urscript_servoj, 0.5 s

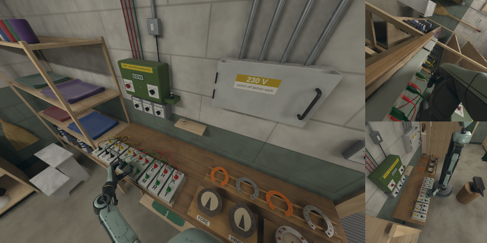R joints 11 8 89 -73 -49 -11, 614 -319 108, -9 -98 -17, 100 -9 0, 24, tips 22 27 129, 23 86 130, 8 52 89, -13 48 79. Torso joints 646. Base. Head -62 38. Camera 71 -77 839, 37 -70 -62, -88 -47 0
servoj([0.1976, 0.1469, 1.5457, -1.2732, -0.8494, -0.1870])
rq_move(203)
set_thumb([0.022, 0.027, 0.129])
set_index([0.023, 0.086, 0.130])
set_middle([0.008, 0.052, 0.089])
set_ring([-0.013, 0.048, 0.079])
set_torso([0.646])
set_base([0.000, 0.000, 0.0000])
set_head([-1.0827, 0.6638])

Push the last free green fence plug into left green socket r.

servoj([0.0772, 0.1924, 1.7194, -1.1800, -1.0360, -0.3930])
rq_move(202)
set_middle([0.008, 0.052, 0.090])
set_base([0.000, 0.000, 0.0002])
